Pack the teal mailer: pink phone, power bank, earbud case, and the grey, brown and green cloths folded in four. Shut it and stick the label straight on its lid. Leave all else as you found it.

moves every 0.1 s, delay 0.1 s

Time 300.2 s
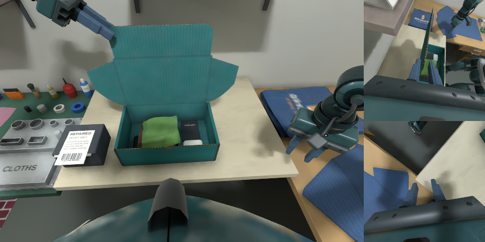C548 R577600305500600500416500554034e632535256 L462542353577564505507500400020e393533285 E497548

L507506501
L504503500
hold
hold
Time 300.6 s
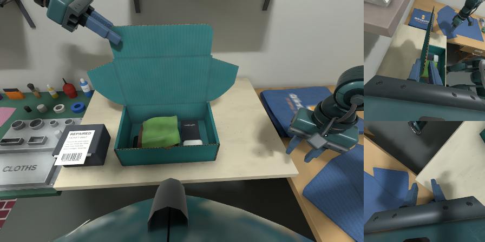C548 R577600305500600500416500554034e632535256 L465543353577564505507500400020e393533286 E497548

L499500500
L499500500500500500488
hold
hold
hold
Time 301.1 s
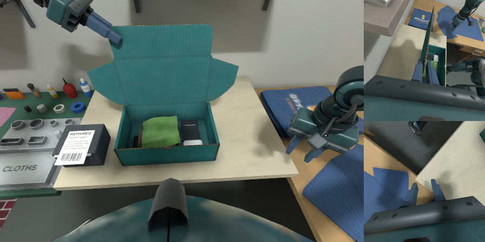C548 R577600305500600500416500554034e632535256 L464544353577564505507500400007e393534285 E497548

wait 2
L500500500502500501500
L501500498505500501500
L501500496509500501500
L501501495512501501500
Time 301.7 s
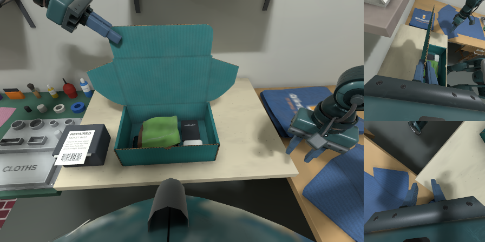C548 R577600305500600500416500554034e632535255 L465544353576565508507505400007e391534284 E497548

L500501494514501501500
L500501493515500501500
L500502493516500501497
L500503493516500501500
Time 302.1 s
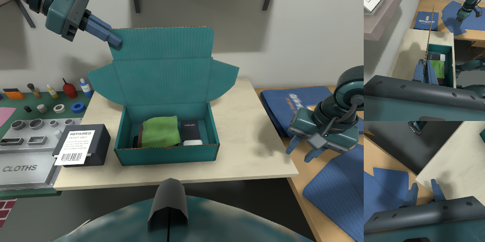C548 R577600305500600500416500554034e632535256 L465544350575563519506522403007e387535279 E497548

L500503494516500501500
L500503495516500501504
L500504495516500501500
L500506495516500501500
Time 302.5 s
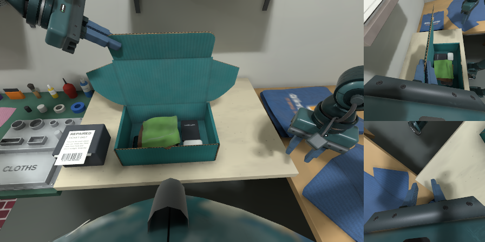C548 R577600305500600500416500554034e632535256 L465544347574557535505546411008e380539271 E497548

L500507496516500501500
L500508496515500501497e490502484
L500509496515500501505e491503484
L500510497515500501500
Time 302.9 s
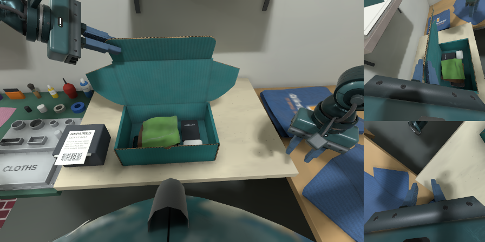C548 R577599305500600500416500554034e632534256 L465545345574549546505565424007e376539265 E497548

L500510497516500502500
L500511497515500502500
L500510498515500501508
L500510498515500501500
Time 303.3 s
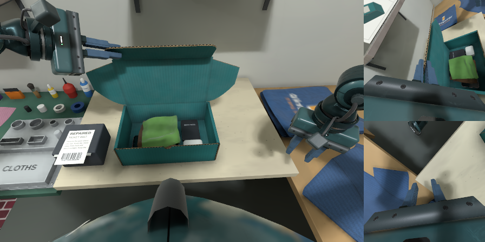C548 R577599305500600500416500554034e632535256 L465547343573538556504580441007e373542259 E497548

L500510498515500501500
L500510498515499502500
L500510499515499502500
L500510499515500501500
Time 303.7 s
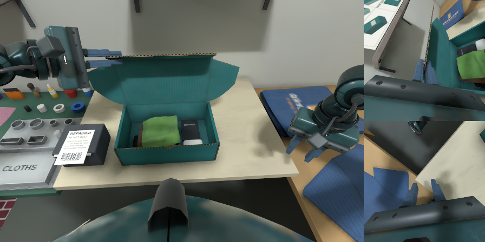C548 R577599305500600500416500554034e632535256 L465550341572526564502592460007e371544254 E497548

L500511500515500501500
L500511500515500501500
L500510500515500501490
L500510501515500501500
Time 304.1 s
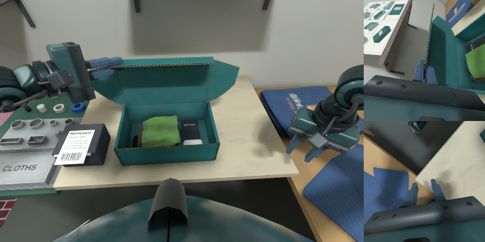C548 R577599305500600500416500554034e632535256 L465552340572514568501598479006e371548251 E497548

L500510501515500501500
L500508502516500501505
L500508501515500502500
L500509501514500501500
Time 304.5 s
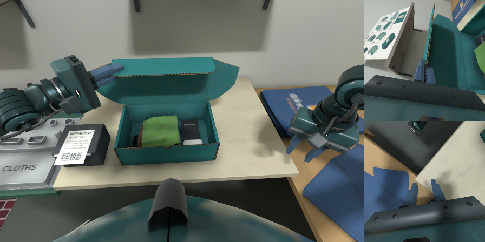C548 R577599305500600500416500554034e632535256 L465556340572498569500600504007e374561248 E497548

L499508502510500501500
L500506502506500501500
L500504503503499501500
L500503502
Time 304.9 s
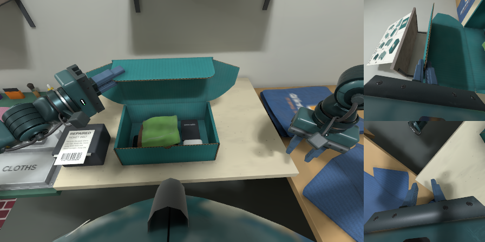C548 R577599305500600500416500554034e632535256 L465558340573489568498598517007e375566247 E497548

hold
hold
L500502502500500500540
L500502502500500500540
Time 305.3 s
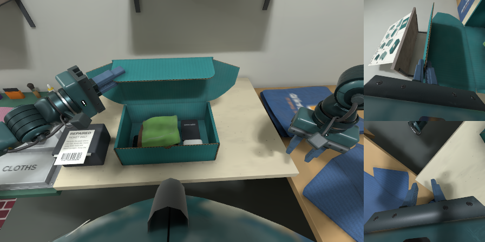C548 R577599305500600500416500554034e632535256 L465558340572489568498598518007e375566247 E497548

L500502501499500500540
L500501501499500500540
L500501501500500500536
hold
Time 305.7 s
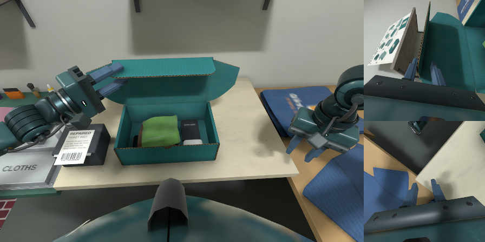C548 R577599305500600500416500554034e632535256 L465558340572489568498598517042e375566247 E497548

hold
hold
L500500500
hold
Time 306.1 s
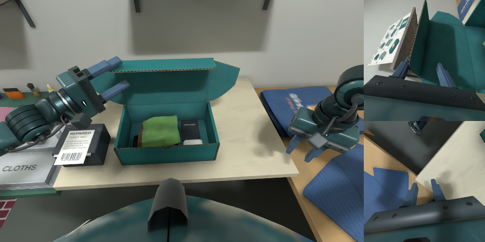C548 R577599305500600500416500554034e632535256 L465558340572489568498598518065e375566247 E497548

hold
hold
R499497501499502502500 L496501496497499498500
R498493502498504505500 L491502492493498497500
R496488504497506508500 L485502487489497495500
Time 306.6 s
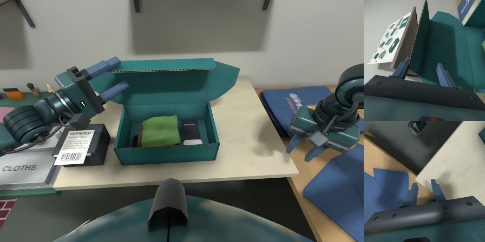C548 R576598305497600499417498556034e632534255 L464559339571491569500599513065e375566244 E497548

R495486505496507510503 L482503484486497494471
R494486507495508510500 L482503485485496493500
R494486509495508510500 L483503489485496493500
R494488511496508510500 L485503493484496493500
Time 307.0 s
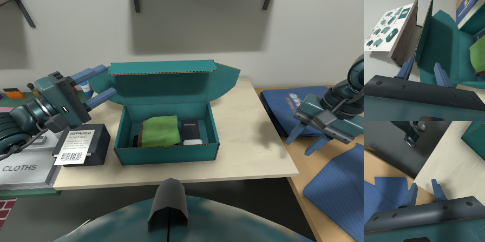C548 R574592308482598494425491566037e632534255 L456560333567499574510599492044e371562234 E497548

R494490513496508510500 L487501497485496493500
R494491514496507509500 L490499499485496493500
R494491514496507509500 L490500501485496493500
R493491514496507509500 L489500501485496494500e497489497
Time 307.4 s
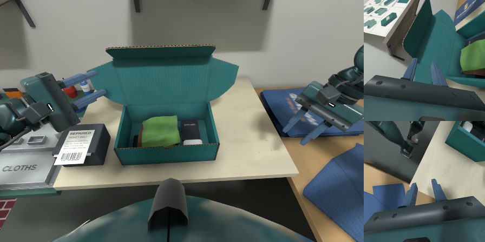C548 R572588314469594490434486574037e632533257 L451560332563510577520594471036e369557231 E497548

R493492514496507509500 L489500501485496494500
R494492515496507509500 L490500501484496493500
R494492515496507509500 L490501501484496493500
R494491515496507509500 L489500501485496493500
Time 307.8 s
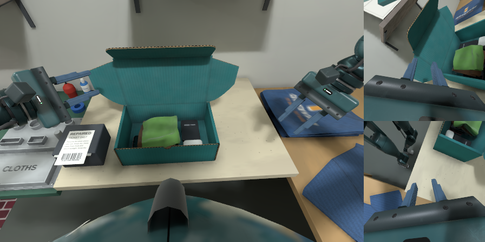C548 R569585320456589489444482581037e631533261 L447560333560521577531582453036e368552231 E497548

R494491515496507509500 L489500500485496493500
R494491515496507509500 L490500501485496493500
R494491515496508510500 L490501501485496494500
R494490515496508510500 L490501501485496494500
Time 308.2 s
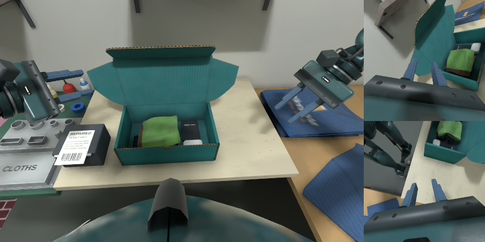C548 R567581326443581489456481588037e629534264 L443561333559532574542567438036e367547231 E497548

R494490515497507509500 L490500500485496494500
R493490515497507509500 L490500501485497493500
R492491516496507509500 L490500502485498493500
R492490517495508510500 L490501504486500493500
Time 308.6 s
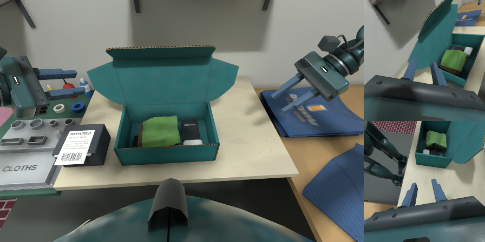C548 R564577333432573491468481593037e628535267 L439561333559542569550547428036e367547232 E497548

R491489518495508511500 L490501506488502493500
R489488519495509511500e496500509 L490502508490505493500
R487487520495510512500 L490502510491507492500
R486487520495510512500 L491503512491509491500
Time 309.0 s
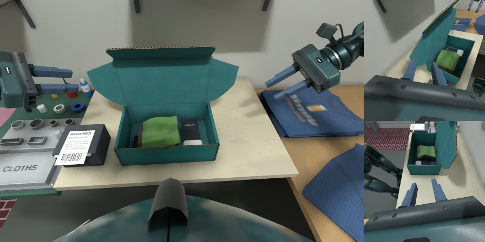C548 R559573341420560496483484597037e626536271 L434562336568545558549530418036e369554237 E497548

R485487521495510512500 L491503513492511491500
R484486522495510513500 L491502515493512492500
R485487522495510513500 L492502516494512491500
R485489522495509512500 L496502518494512491500
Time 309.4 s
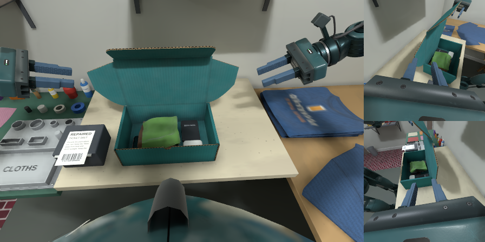C548 R554568348412547503498489599037e624537274 L431563342580542543540516410036e373562246 E497548

R486492522495508510500 L499504519493512491500
R488495518496506508500 L501503517494510493500
R492497513498505506500e495502508 L502502513496507495500
R495498507e498498503 L501501507498504498500
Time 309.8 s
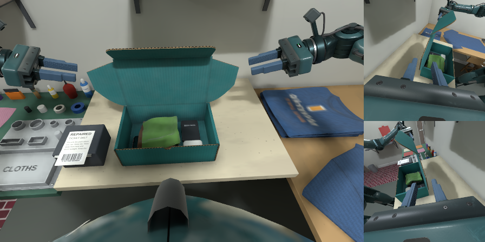C548 R548565356407535510509496600037e621539279 L431564348590535526526504403036e382566261 E497548

R498499502500501501500
R500500500
L500499500500499500500
hold
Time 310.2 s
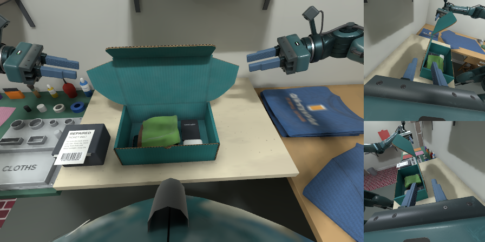C548 R548564358406534511511497599037e620538280 L431563350591534523524503403036e384566265 E497548

R499500500500500500493 L500500500500500500488
R496502500 L503502500500500500500
R492503500499500500493 L507503501
R487505500499500500494 L512505502499500500500
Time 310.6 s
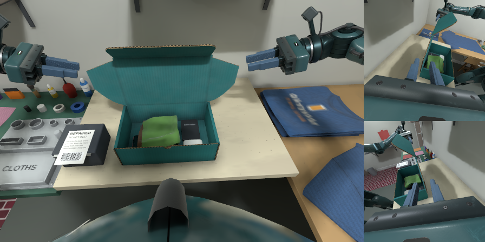C548 R546565358406534511511497599025e620538280 L432564350591534523524503403024e384566265 E497548

R484506500499500500500 L516506502
R482507500499500500500 L518506503499500500500
R482507499498500500500 L518506502498500500500
R482507499 L517506503
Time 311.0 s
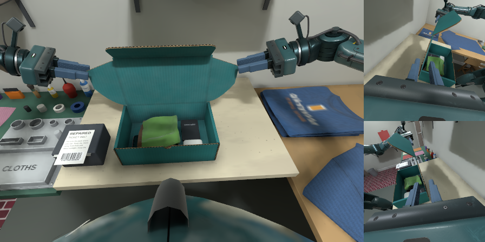C548 R539567357406534510511499599024e618540283 L439566351591534522524501403024e386568267 E497548

R482507500499500499500 L516507502499499500500
R485506500499500499500 L514505502
R489504500 L510504501499500499500
R495502500 L505502501
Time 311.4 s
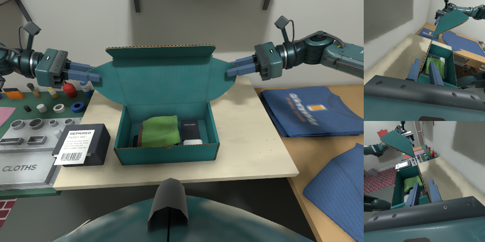C548 R533569357407535510511500599024e616540284 L445568352591534523524500403024e387570267 E497548

hold
L500500500
hold
R500500500500501500493 L500500500500500500484
hold
R500500500500500500493
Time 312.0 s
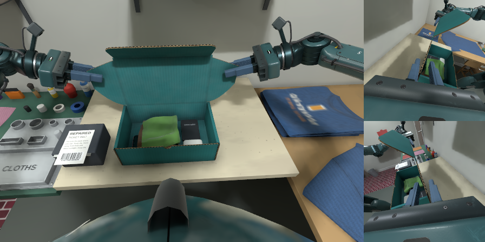C548 R532570357407535510511500599023e616540285 L445568352591534522524499403019e388570268 E497548

R500500500500499500493
L500500500500500500497
R500500500
L499500500500499501505
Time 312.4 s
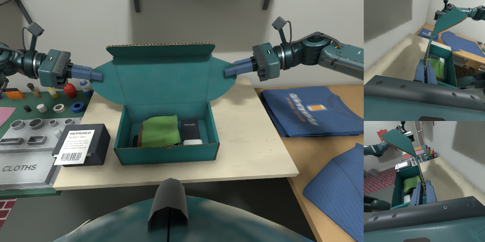C548 R532570357407535510511500599010e616541285 L445568352592534522524499403003e388570268 E497548

hold
hold
R500500500500501500503 L500500500500500500497
hold
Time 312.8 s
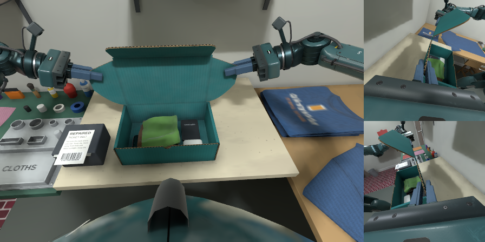C548 R532570357407535510511500599010e616541285 L445568352591534523524499403006e388570267 E497548

R500500500500500500496
L500500501500500500505
hold
hold
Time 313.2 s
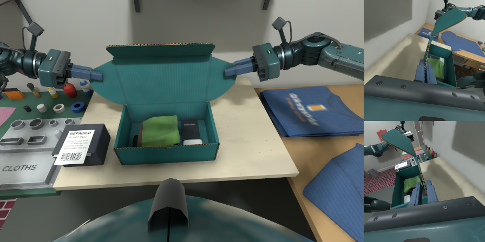C548 R532570357407535510511500599013e616541285 L445568352591534522524499403003e388570268 E497548

hold
hold
hold
R500500500500500500497
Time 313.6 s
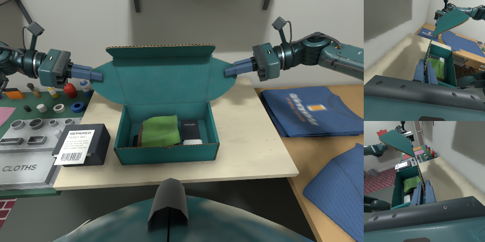C548 R532570357407535510511500599007e616541285 L445568352591534522524499403006e388570268 E497548

hold
R501500501500501500505
hold
hold
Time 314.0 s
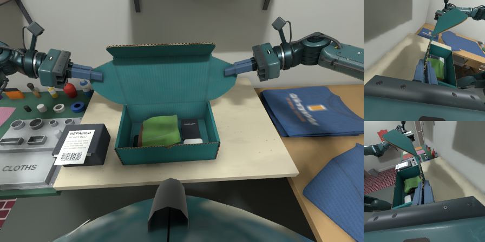C548 R532570357407535510511500599005e616541285 L445568352591534522524499403006e388570268 E497548

L500500500500499500497
hold
L499501500500500500505
L499501500500500500505
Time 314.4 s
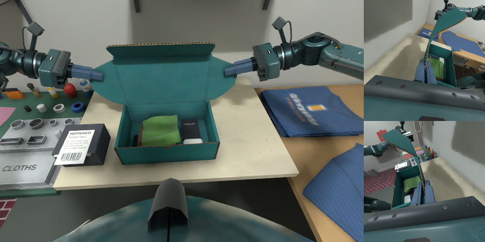C548 R532570357407535511511500599006e616541285 L446568352591534522524499403003e388570267 E497548

hold
R500500500500500500497 L500500500
L500500500500500500497
R500500501500500500504
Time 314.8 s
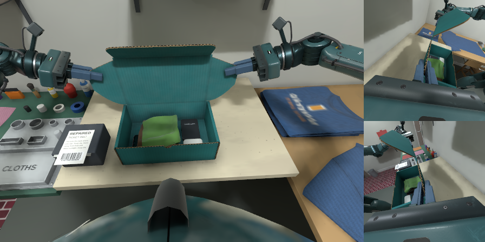C548 R532570357407535510511500599002e616541285 L445569352591534522524499403004e388570268 E497548

L500500501500500500505
R500500500
hold
L500500500500499500497
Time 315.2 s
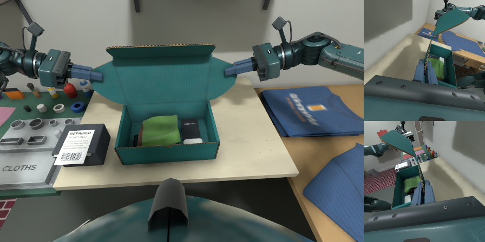C548 R532570357407535510511501599005e616541285 L445569352591534522524499403006e388570268 E497548

R500500499500501500500 L500500499
R500500498500503500500 L501500498500497500500
R500500497500506500500 L500500497500494500505
R499499494499509500500 L501500496500490500500
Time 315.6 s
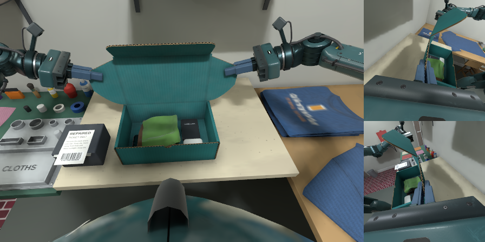C548 R532570357407534512513500599004e616540284 L445569351591534524525499403003e387570267 E497548

R499499493499512500500 L502500494500488500500
R498499494500514500500 L503500493500487500497
R498500495500514500500 L503500494500486500500
R498500495500514500500 L502500496500485500504
